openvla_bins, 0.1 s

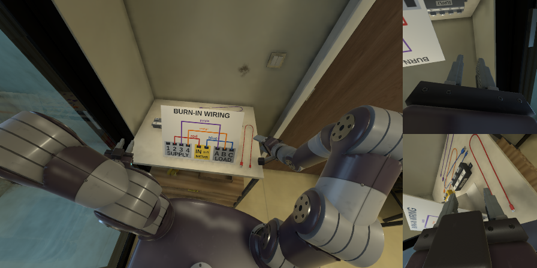R 291 43 705, -20 -21 96, 59 76 29, 56. L -318 41 608, -7 -60 80, -95 -19 -23, 29. Base. Head 13 51. Camera 736, 0 -63 -78

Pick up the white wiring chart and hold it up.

130 124 132 138 118 117 152 128 128 128 128 128 128 78 128 128 128 128 128
